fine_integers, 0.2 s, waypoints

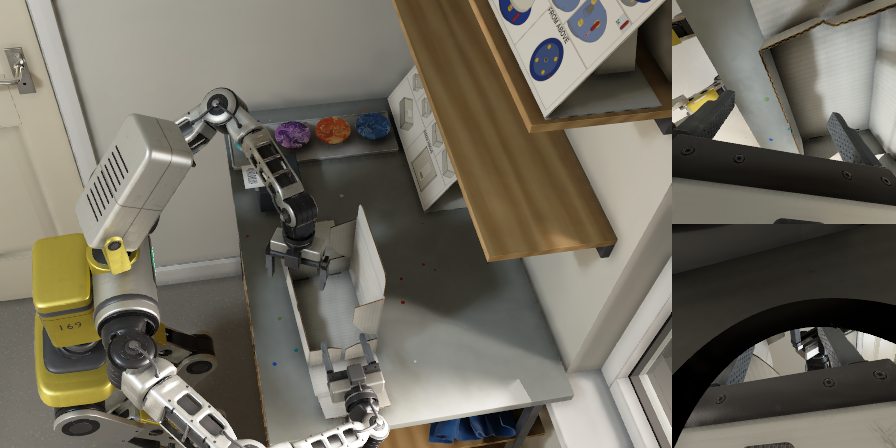R 478 -187 874, -2 100 -3, -100 -2 -2, 75. L 409 -16 905, -5 -12 -99, 87 -50 2, 110. Base. Camera 197 -1030 2433, 17 59 -79, 97 -23 4
47803,-18724,87433,-12518,12065,11981,7520,40947,-1638,90477,26488,15296,-1600,10974,0,0,0

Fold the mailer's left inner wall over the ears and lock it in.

47925,-18894,85482,-12737,12494,11823,7649,41145,2325,90479,28137,11297,-849,6974,3,3,3
